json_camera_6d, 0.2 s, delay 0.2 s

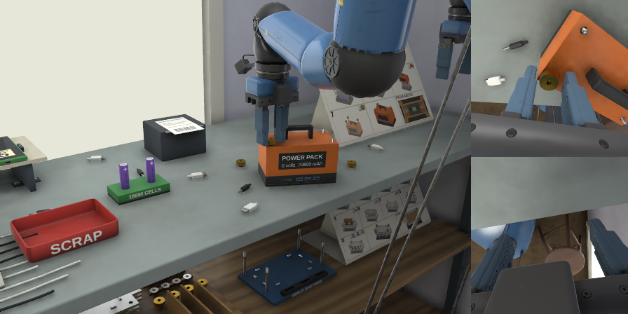R 541 -212 1192, 0 93 36, 80 -22 56, 94. L 72 -41 976, 0 94 35, 86 -18 47, 32. Base. Camera 417, 0 -93 -36
{"right": {"position": [0.541, -0.212, 1.192], "rotation": [-0.603, -0.285, 0.745, 0.798, -0.216, 0.563], "gripper": 0.094}, "left": {"position": [0.072, -0.041, 0.976], "rotation": [-0.504, -0.305, 0.808, 0.863, -0.180, 0.471], "gripper": 0.032}, "base": [0.000, 0.000, 0.000]}

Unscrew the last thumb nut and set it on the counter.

{"right": {"position": [0.541, -0.212, 1.192], "rotation": [-0.603, -0.285, 0.745, 0.798, -0.216, 0.563], "gripper": 0.094}, "left": {"position": [0.072, -0.040, 0.975], "rotation": [-0.504, -0.305, 0.808, 0.863, -0.180, 0.471], "gripper": 0.012}, "base": [0.000, 0.000, 0.000]}
